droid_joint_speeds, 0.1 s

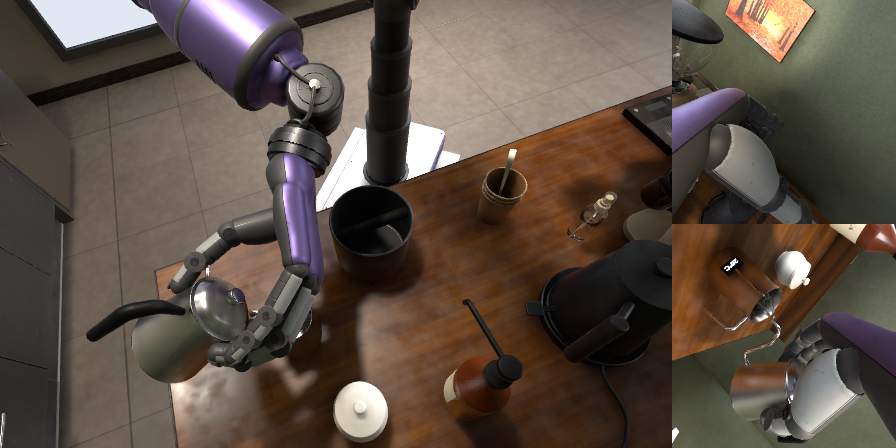R joints 104 -1 -111 81 28 -67 2, 982 75 225, 85 -51 -15, 43 83 -35, 89, tips 27 28 218, 37 144 219, 7 143 220, -22 137 213, -48 152 191. L joints 10 96 30 144 55 -99 160, 613 605 516, 92 -10 -37, -6 -99 14, 168, tips 26 19 216, 37 -182 218, 7 -183 219, -22 -184 213, -49 -181 180. Torso joints 473. Camera 1045 343 721, -45 -28 -85, -41 91 -8

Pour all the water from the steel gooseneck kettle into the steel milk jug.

[0.03, -0.04, -0.04, 0.02, -0.10, -0.07, 0.05, 0.56, 0.000, 0.000, 0.000, 0.000, 0.000, 0.000, 0.000, 0.000, 0.000, 0.000, 0.000, 0.000, 0.000, 0.000, 0.000, 0.02, 0.01, 0.02, -0.01, 0.03, 0.00, -0.01, 0.00, 0.000, 0.000, 0.000, 0.000, 0.000, 0.000, 0.000, 0.000, 0.000, 0.000, 0.000, 0.000, 0.000, 0.000, 0.000, -0.013]
